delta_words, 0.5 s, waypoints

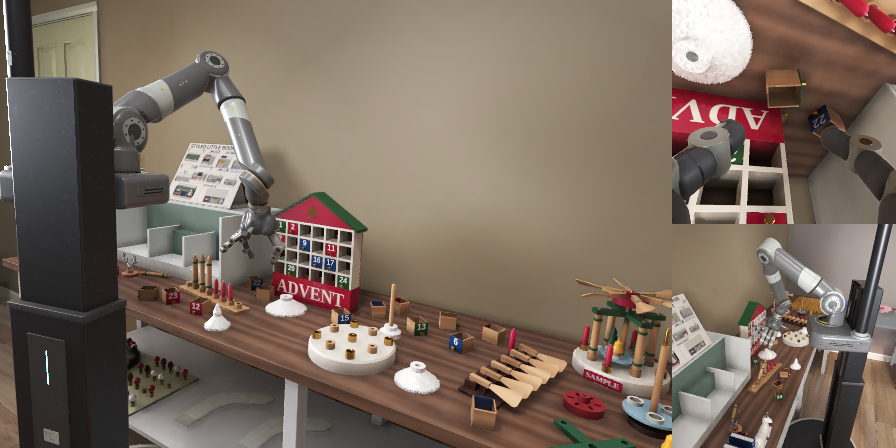R -226 346 1376, 1 93 38, -95 -11 30, 61, tips 0 -43 176, 30 124 157, 0 40 178, -30 125 157. Base. Camera 517, 1 16 99, 100 -5 0

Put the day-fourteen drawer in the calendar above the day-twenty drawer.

R left 88 up 68 tipnear 12 ccw 1 tipleft 1 close 1t500501500i500500500m500500500r500500500 B500500500
